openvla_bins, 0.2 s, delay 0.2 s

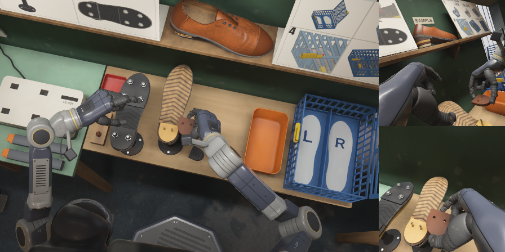R -4 0 1203, -51 11 85, 22 -94 26, 34, tips 17 12 124, 15 78 125, 6 43 69, -10 41 60, -22 40 55. L -163 -40 1105, 72 5 69, -52 70 49, 45, tips 15 -5 124, 15 -88 125, 6 -43 74, -9 -40 66, -21 -39 60. Base. Camera 1407, 0 -28 -96

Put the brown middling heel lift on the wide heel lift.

119 128 129 128 128 128 51 128 128 128 128 128 128 128 128 128 128 128 128 128 128 128 128 128 128 128 128 128 121 128 128 128 128 128 128 128 128 128 128 128 128 128 128 128 128 128 128
